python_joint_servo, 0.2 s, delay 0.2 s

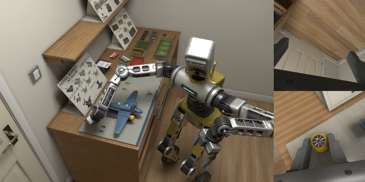R joints 92 38 -122 66 -116 77 116, 568 -441 55, 14 -64 -75, -98 -21 0, 31. L joints -8 107 29 127 111 -76 14, 359 282 271, 29 -17 -94, 50 86 0, 110. Torso joints 385. Base. Camera 951 565 1228, -46 -58 -67, -76 65 -3
right.servo_j([1.614, 0.665, -2.137, 1.152, -2.022, 1.344, 2.028])
right.gripper.move(0.031)
left.servo_j([-0.140, 1.870, 0.508, 2.225, 1.941, -1.328, 0.251])
left.gripper.move(0.110)
torso.move(0.385)
base.move(0.000, 0.000, 0.000)

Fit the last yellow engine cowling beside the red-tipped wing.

right.servo_j([1.823, 0.960, -2.123, 1.636, -1.965, 1.157, 1.532])
right.gripper.move(0.000)
left.servo_j([-0.144, 1.866, 0.503, 2.230, 1.932, -1.322, 0.253])
torso.move(0.388)
